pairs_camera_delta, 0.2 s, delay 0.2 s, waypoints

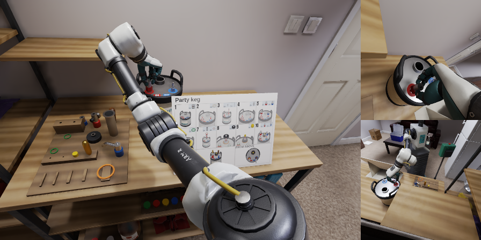R -133 -160 736, -8 75 66, 57 -51 65, 13, tips 14 32 124, 24 60 125, 6 61 125, -10 43 56, -22 42 51. Base. Head -56 38. Camera 609, 7 -75 -65

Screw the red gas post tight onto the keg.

position x=+0 y=+1 z=+0 rotation rx=-0.5 ry=+1.6 rz=+1.0 grip=+1 thumb thumb_x=+0 thumb_y=-2 thumb_z=+0 index index_x=+0 index_y=+2 index_z=+0 middle middle_x=+0 middle_y=+1 middle_z=+0 ring ring_x=+0 ring_y=+0 ring_z=+0 little little_x=+1 little_y=-1 little_z=+1 | base forward=+0 left=+0 turn_left=+0.0
